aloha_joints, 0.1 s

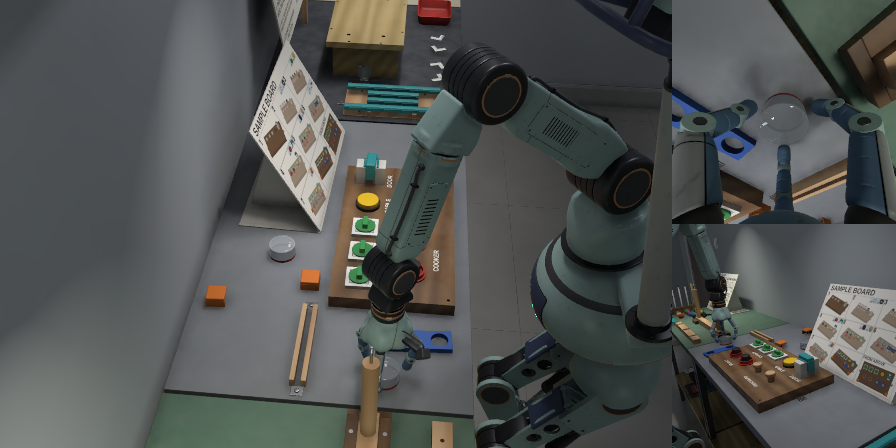R joints -31 37 115 -13 21 24, 350 230 782, 0 0 -100, 95 31 0, 71, tips 0 -42 146, 38 22 147, -38 22 147. Torso joints 258. Base. Camera 331 1241 1982, 8 -76 -64, -99 -11 0
[-0.538, 0.638, 2.015, -0.223, 0.367, 0.423, 0.50, 0.000, -0.042, 0.146, 0.038, 0.022, 0.147, -0.038, 0.022, 0.147, 0.258, 0.000, 0.000, 0.000]

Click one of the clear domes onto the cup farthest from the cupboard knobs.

[-0.536, 0.651, 2.015, -0.231, 0.353, 0.430, 0.43, 0.000, -0.037, 0.146, 0.033, 0.019, 0.147, -0.034, 0.019, 0.147, 0.258, 0.000, 0.000, 0.000]
